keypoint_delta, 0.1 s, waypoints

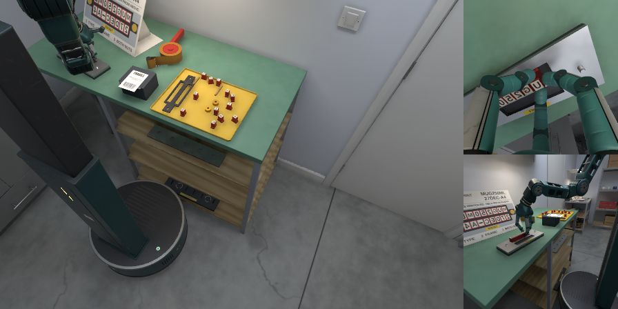R -616 892 1137, 1 100 0, -10 0 -100, 14, tips 0 -18 153, 10 6 150, -15 9 153. Base. Camera 1836, 4 82 56, 100 -5 0

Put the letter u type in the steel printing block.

R499501502496500486499500513t500505498i500500500m504495497 B500500500
